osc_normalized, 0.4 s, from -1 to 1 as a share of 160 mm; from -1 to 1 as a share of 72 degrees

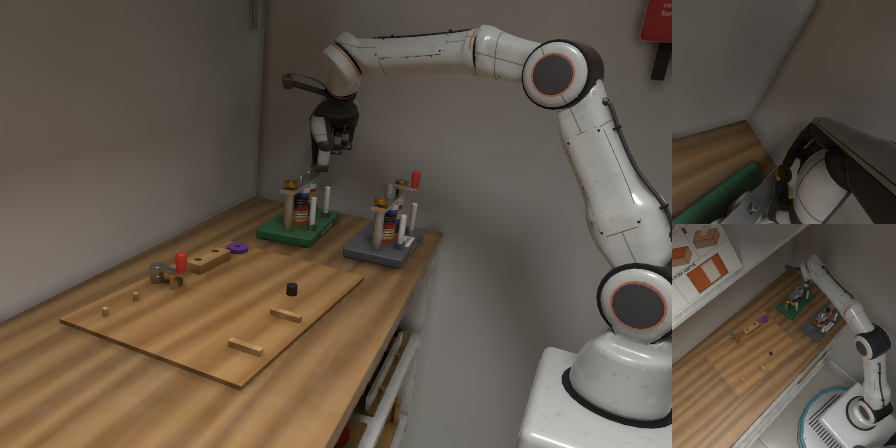R 741 -225 976, 1 1 -100, 54 -84 0, 11, tips 24 42 154, 25 87 156, 9 62 91, -14 58 81, -31 58 74. Base. Camera 168 930 1276, 39 -87 -31, -90 -43 9

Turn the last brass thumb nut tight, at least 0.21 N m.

[-0.002, 0.002, 0.001, -0.002, -0.001, -0.111, 0.80, -0.006, -0.054, 0.015, -0.008, 0.060, 0.021, 0.000, -0.003, 0.014, 0.007, -0.006, 0.012, -0.003, -0.001, 0.010, 0.000, 0.000, 0.000]
